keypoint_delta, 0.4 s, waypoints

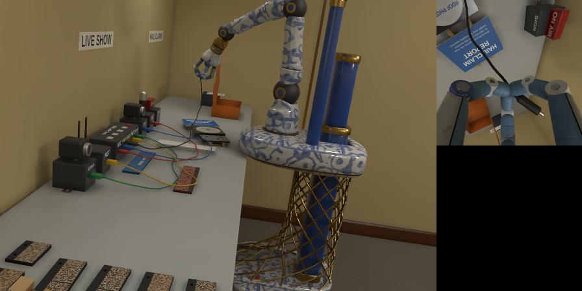R -54 251 2052, -38 87 31, -67 -49 55, 0, tips 0 -6 133, 7 3 134, -7 1 133. Base. Camera 508, 3 27 96, 99 -12 0

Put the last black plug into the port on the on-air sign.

R464576523512518462449483476t500526472i468482454m533484456 B500500500
